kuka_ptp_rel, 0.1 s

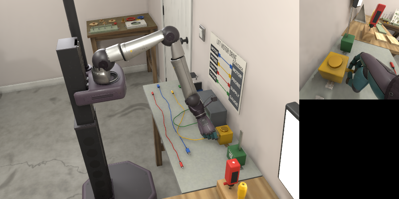R joints 5 75 -18 89 69 -20 24, 571 -268 32, 41 -3 -91, -7 -100 -1, 0, tips 14 36 105, 19 56 108, 6 45 62, -10 43 56, -22 42 51. Torso joints 827. Base. Camera 83 -1287 1044, 12 82 -56, 98 -19 -7

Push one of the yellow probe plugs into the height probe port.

; hold
